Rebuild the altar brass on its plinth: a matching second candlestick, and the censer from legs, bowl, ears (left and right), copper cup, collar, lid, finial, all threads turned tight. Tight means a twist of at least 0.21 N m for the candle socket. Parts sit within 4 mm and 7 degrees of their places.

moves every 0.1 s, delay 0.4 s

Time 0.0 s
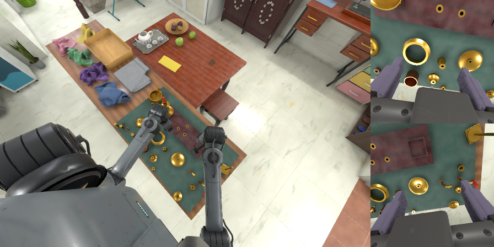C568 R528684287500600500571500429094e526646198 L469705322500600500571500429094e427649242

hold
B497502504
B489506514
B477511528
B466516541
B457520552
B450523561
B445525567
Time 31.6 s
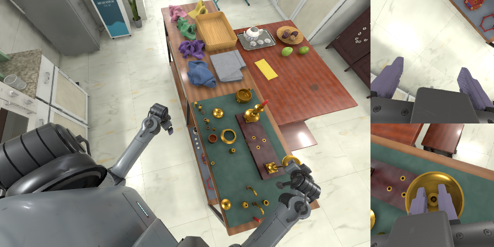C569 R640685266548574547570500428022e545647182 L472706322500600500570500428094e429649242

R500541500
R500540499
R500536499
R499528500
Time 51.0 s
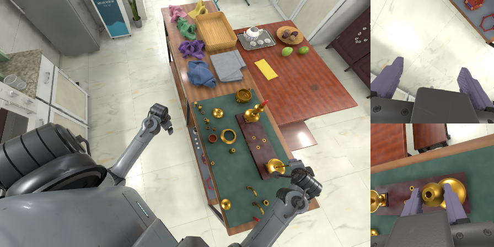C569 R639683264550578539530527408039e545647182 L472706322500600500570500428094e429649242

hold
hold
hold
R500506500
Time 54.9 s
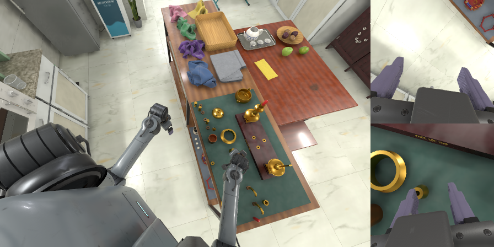C569 R583722285534588533567502426053e534649185 L472706322500600500570500428094e429649242

R499500501
hold
hold
R502508502
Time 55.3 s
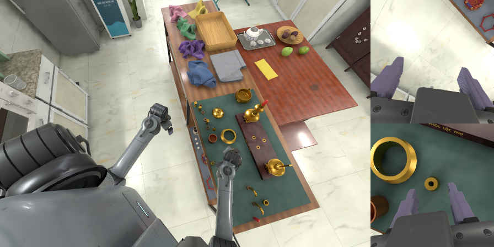C569 R577724288534588533570500428053e533648188 L472706322500600500570500428094e429649242

R505516504
R508524507
R509528508
R506521507
R504512504500500500460
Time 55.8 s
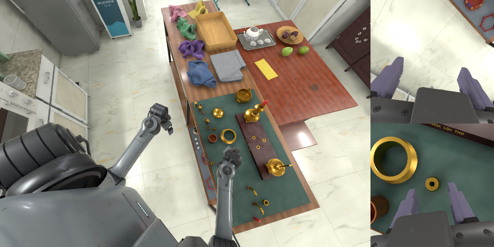C569 R577725289534588533569500428053e533648189 L472706322500600500570500428094e429649242

R502506501499500500460
R501503500499500500460
hold
R500500500500500500460
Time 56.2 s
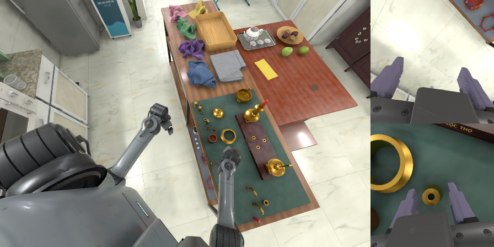C569 R581736292534588533569500428053e535645198 L472706322500600500570500428094e429649242

R500500500500500500464
hold
hold
hold
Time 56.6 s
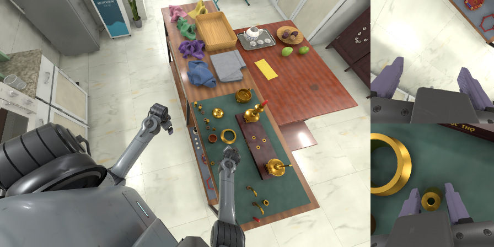C569 R581737292534588532569499428036e536644201 L472706322500600500570500428094e429649242

R500494500
R502486499
R510476496
R520469491
R528465487
R532464485e513503478
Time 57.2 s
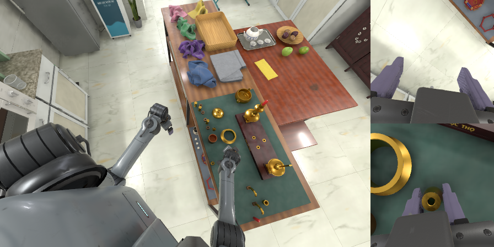C569 R581736292534588532569499428036e536644200 L472706322500600500570500428094e429649242

R534464485e514502482
R535465485
R535465485
R535464485
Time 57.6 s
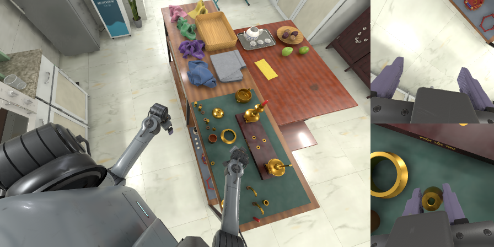C569 R589724288534589532569499428036e538647191 L472706322500600500570500428094e429649242

R535465484
R535466484
R535466485
R536466485
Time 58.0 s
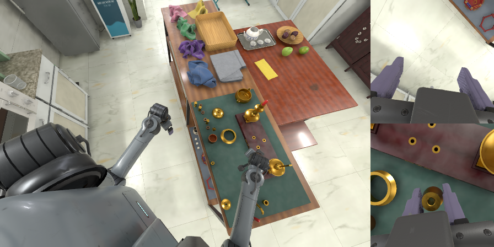C569 R604708281534588532569500428036e543647185 L472706322500600500570500428094e429649242

R536468484
R536472483
R533481485
R527491488
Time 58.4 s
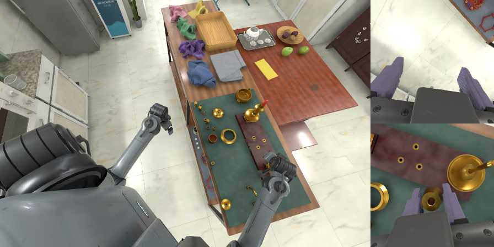C569 R619693274534588532569500428036e546647185 L472706322500600500570500428094e429649242

R516499493
R507504497
R502503499
hold
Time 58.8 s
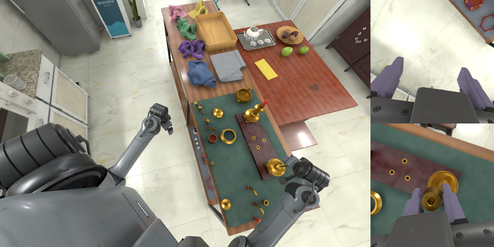C569 R635681267534588532570500428036e550644189 L472706322500600500570500428094e429649242

hold
R500503500
R500507500
R500508500
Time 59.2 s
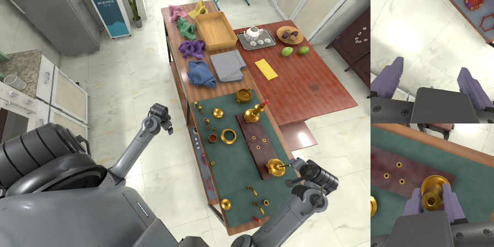C569 R639682265534588532569499428036e552643189 L472706322500600500570500428094e429649242

R500506500
R500504500
R500501500
hold
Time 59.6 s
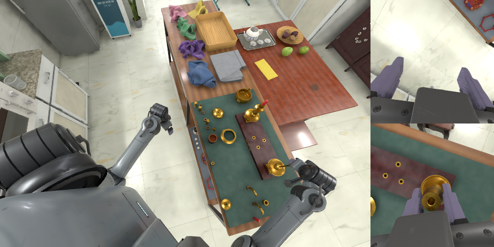C569 R639684265534589532569499428036e552643189 L472706322500600500570500428094e429649242

hold
R500504500
R500510500
R500520500
R500529500
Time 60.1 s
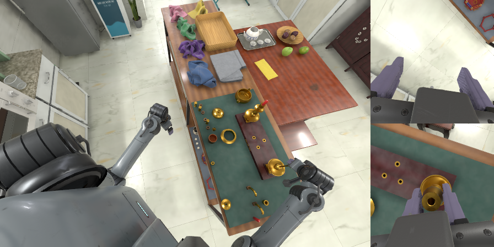C569 R639685265534588532569499428036e552644189 L472706322500600500570500428094e429649242

R500534500
R500533499
R500525500
R500517500
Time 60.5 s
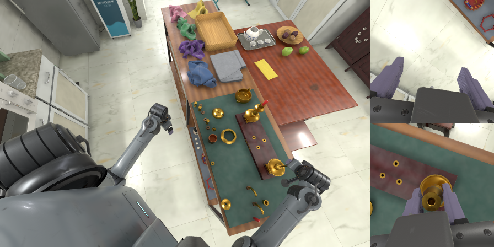C569 R639690265534589532569499428036e553644188 L472706322500600500570500428094e429649242

R501510500
R501506500500500500511
R500503500
hold
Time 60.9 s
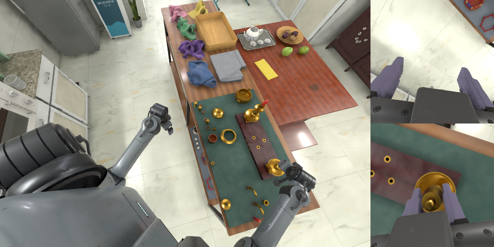C569 R639704265534588532569500428036e554643188 L472706322500600500570500428094e429649242

hold
hold
hold
hold
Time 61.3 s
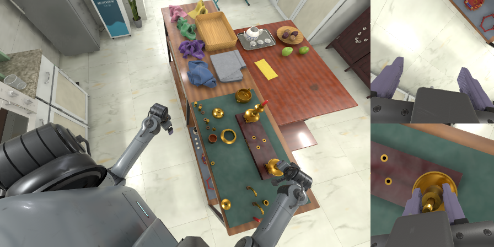C569 R639707265534588532569499428036e554643188 L472706322500600500570500428094e429649242

hold
R495497495500500500528
R489495489
R478495481
R468495474500501502500
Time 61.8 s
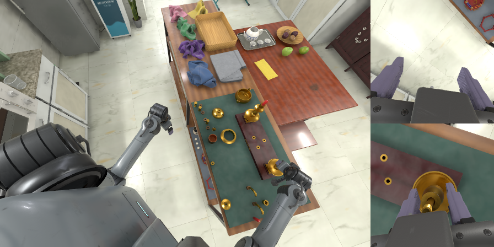C569 R639708265534588532569499428047e554643188 L472706322500600500570500428094e429649242

R459500470498505505500
R455505469497508508500
R453509470497509510500
R454511469496510510500
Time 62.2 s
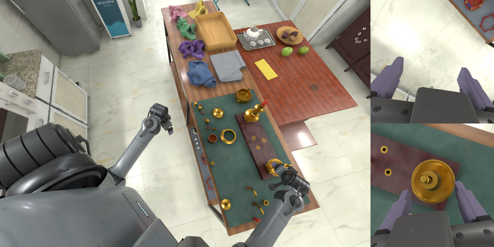C569 R632705259534589532569500428075e548646183 L472706322500600500570500428094e429649242

R453512469495510510500
R454514470495510510500
R455516471495511510500
R455518471494511509500
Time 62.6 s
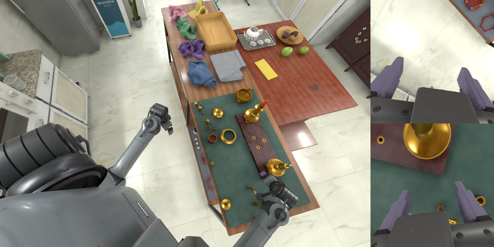C569 R613708245526593525560505420075e532651173 L472706322500600500570500428094e429649242

R456520471494511509500
R457522471494510509500
R458522473494510508500
R460521474494510507500
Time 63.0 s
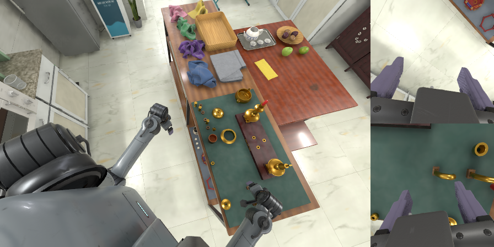C569 R592714232515598514545506411075e519651165 L472706322500600500570500428094e429649242

R467517478496507505500
R474513484497504503500
R483509489
R492505494
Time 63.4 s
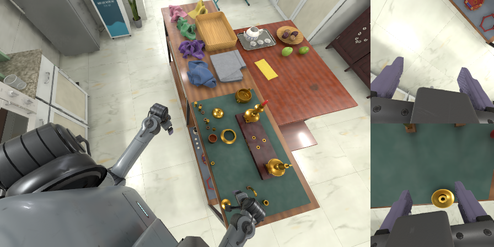C569 R573724220504600504530502405075e509649156 L472706322500600500570500428094e429649242

R497502498
R499501500
hold
hold
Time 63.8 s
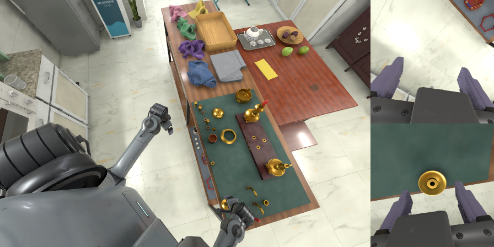C569 R563729213500600500524500403075e504647151 L472706322500600500570500428094e429649242

R500505501
R500512502
R500518501
R500521500
R500517500
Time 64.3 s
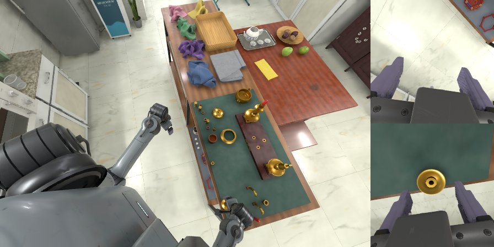C569 R562729213500600500524500403075e503646150 L472706322500600500570500428094e429649242

R500510500500500500460
R501505500500501500460
R500503499500501500460
R500501500
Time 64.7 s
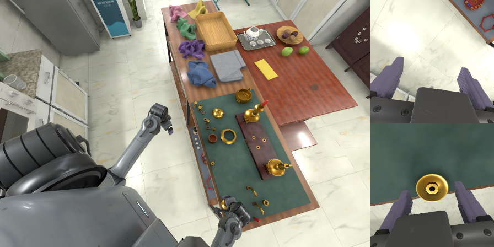C569 R562737213500600500524500403075e504647153 L472706322500600500570500428094e429649242

R500500500500500500460
R500500500500500500460
R500500500500500500490
R500500500500500500490
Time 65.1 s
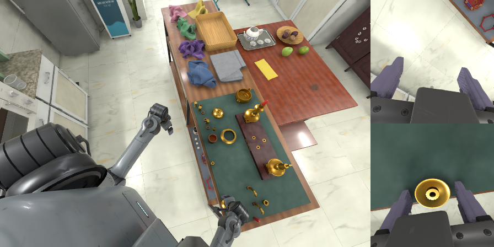C569 R563740213500600500524500403068e505648154 L472706322500600500570500428094e429649242

R500500500500500500490
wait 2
R500493500
R502485502
R511477507
R522470515
R531467521
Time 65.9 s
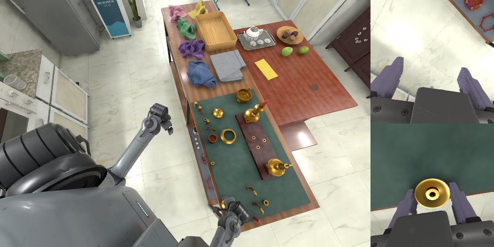C569 R563740213500600500524500403057e505648154 L472706322500600500570500428094e429649242

R535467523
R536468524
R536468525
R535467525
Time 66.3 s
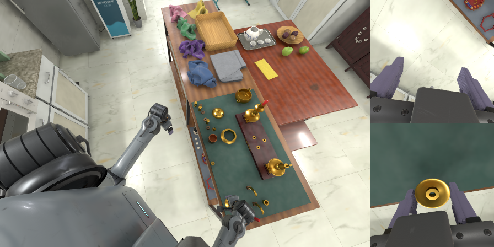C569 R567730216500600500524500403057e507648155 L472706322500600500570500428094e429649242

R535467524
R536468524
R536468524
R536467524
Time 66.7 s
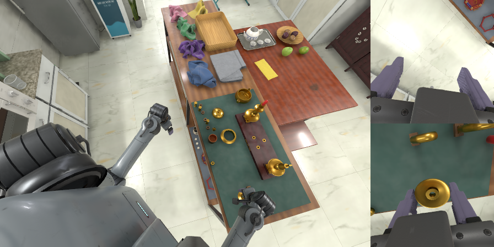C569 R583716227500600500524500403057e519651164 L472706322500600500570500428094e429649242

R536467524
R536468524
R535468524
R535467524
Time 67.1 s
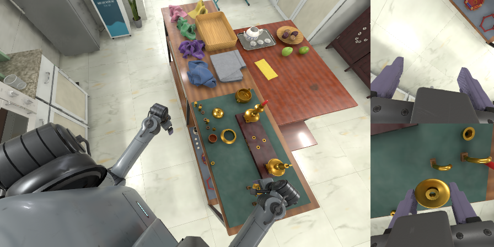C569 R599701238500600500524500403057e533650176 L472706322500600500570500428094e429649242

R536467524
R536468525
R534469524
R530474520
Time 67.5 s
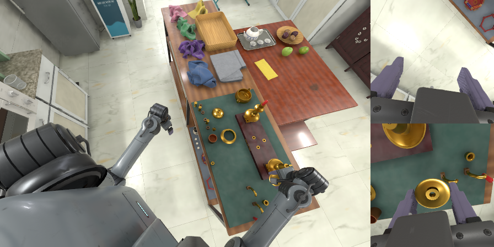C569 R615687248500600500524500403057e548645189 L472706322500600500570500428094e429649242

R524481516
R515491510
R507500505
hold
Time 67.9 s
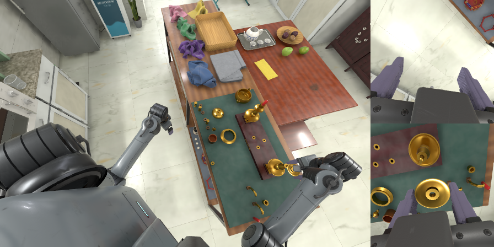C569 R630673259500600500524500403057e563634201 L472706322500600500570500428094e429649242

hold
hold
R500506500
R500513500
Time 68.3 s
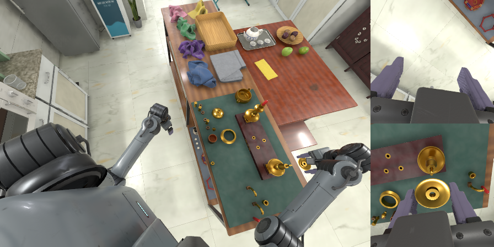C569 R638668264500600500524500403057e569627206 L472706322500600500570500428094e429649242

R500519500
R501523501
R501525500
R500524500
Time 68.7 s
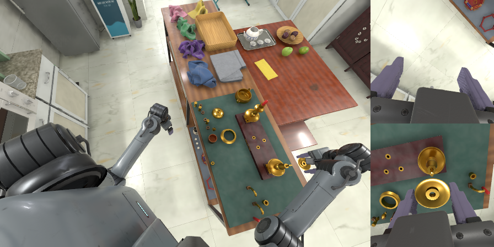C569 R638669264500600500524500403057e569627206 L472706322500600500570500428094e429649242

R500521500
R500516500
R500511500
R500507500
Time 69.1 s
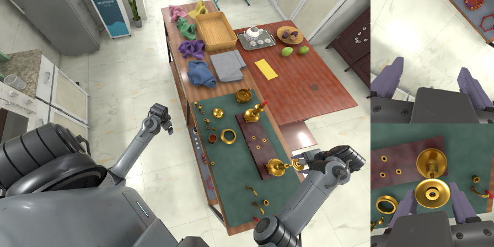C569 R638679264500600500524500403057e568628206 L472706322500600500570500428094e429649242

R500503500
hold
hold
R500506500
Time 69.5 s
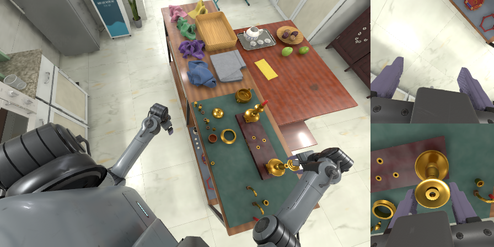C569 R638687264500600500524500403057e568628207 L472706322500600500570500428094e429649242

R500512500
R500516500
R500516500
R500513500
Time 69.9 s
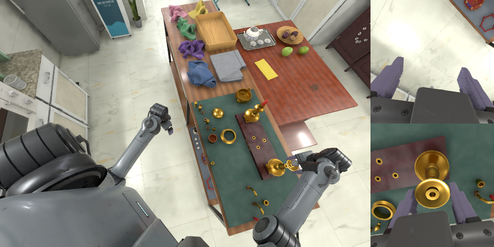C569 R638688264500600500524500403057e568628207 L472706322500600500570500428094e429649242

R500508501500499500512
hold
hold
R500501500
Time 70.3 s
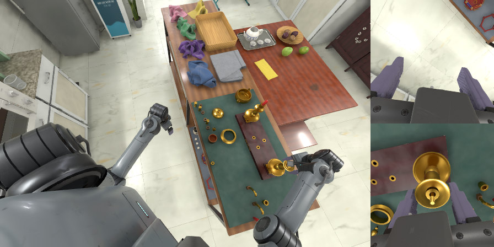C569 R638695264500600500524500403057e568627207 L472706322500600500570500428094e429649242

hold
hold
hold
hold
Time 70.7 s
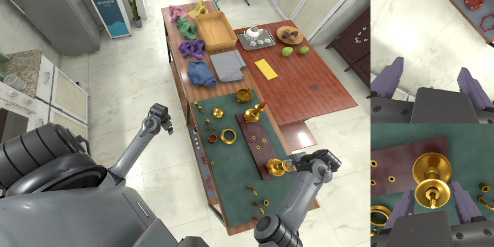C569 R638696264500600500524500403069e569627208 L472706322500600500570500428094e429649242

R494498498
R487496497
R475497496
R464498495
R457504497500495500500
R456511500500490500474
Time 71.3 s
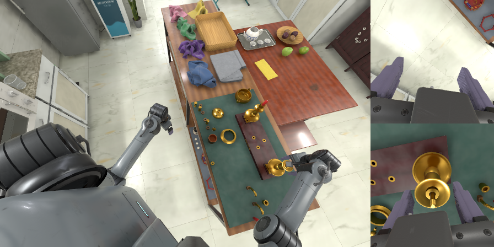C569 R637696264500600500524500403069e568628207 L472706322500600500570500428094e429649242

R457515503500486500500
R459518505500484500500
R460519505500483501500
R460519505500482501500
